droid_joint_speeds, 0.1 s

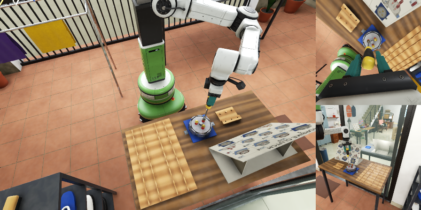R joints -72 76 90 113 -77 -96 83, 712 98 275, 0 0 -100, 83 -55 0, 44. Torso joints 590. Base. Camera 1072 -222 884, -55 10 -83, 28 96 -7

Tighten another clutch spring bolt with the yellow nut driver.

[0.00, -0.20, -0.15, 0.00, 0.13, -0.21, -2.07, 0.53, 0.000, 0.000, 0.000, 0.00]
